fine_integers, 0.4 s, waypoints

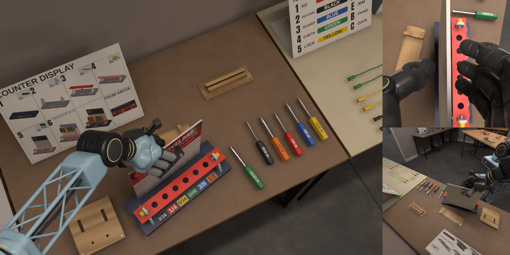R 608 305 1076, 42 -38 -82, -59 -81 7, 29, tips 0 -27 176, 30 25 178, 0 25 178, -30 25 178. Base. Camera 207 113 2275, 38 11 -92, 30 -95 1
60806,30495,107574,26568,-8346,7917,2931,0,-2720,17570,3034,2530,17801,0,2541,17800,-3034,2526,17821,0,0,0

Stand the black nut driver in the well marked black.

61166,29905,114212,26473,-9959,7544,3907,0,-3203,17567,3034,2955,17800,0,2966,17799,-3034,2949,17819,6,1,0
